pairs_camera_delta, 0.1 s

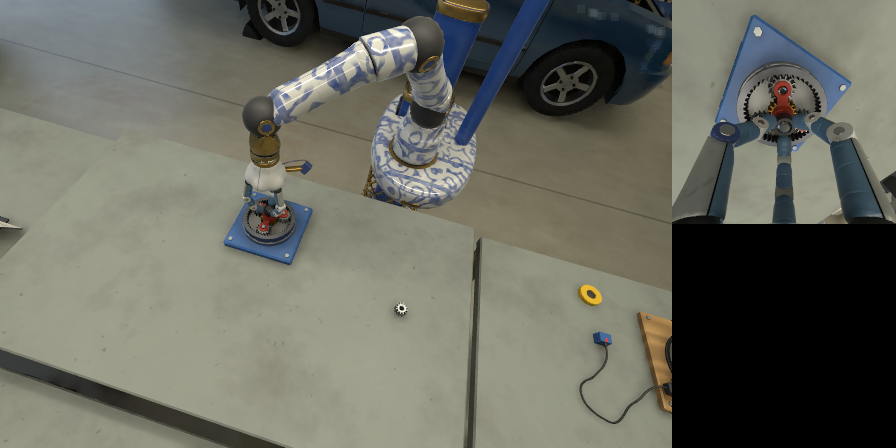R -165 -43 830, -11 63 77, -27 73 -63, 22, tips 0 -19 147, 17 10 147, -16 10 147. Base. Camera 774, 11 -56 -82

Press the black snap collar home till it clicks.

position x=+0 y=+1 z=+1 grip=-16 thumb thumb_x=+0 thumb_y=+8 thumb_z=-4 index index_x=-9 index_y=-5 index_z=-5 middle middle_x=+10 middle_y=-6 middle_z=-5
